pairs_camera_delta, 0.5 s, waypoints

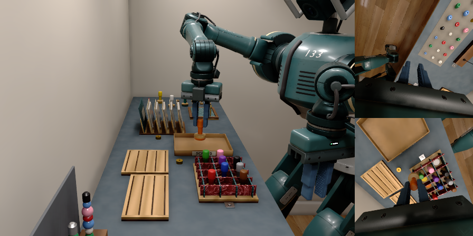R 69 12 948, -1 94 33, 95 11 -29, 19. L 256 137 597, -3 95 32, -95 7 -30, 20. Base. Camera 466, 2 -95 -32

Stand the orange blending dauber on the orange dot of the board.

R: position x=+20 y=+69 z=-85 rotation rx=-0.3 ry=-0.1 rz=+0.1 grip=-6 | L: position x=+0 y=+0 z=+0 rotation rx=+0.1 ry=+0.0 rz=+0.0 | base forward=+0 left=+0 turn_left=+0.0
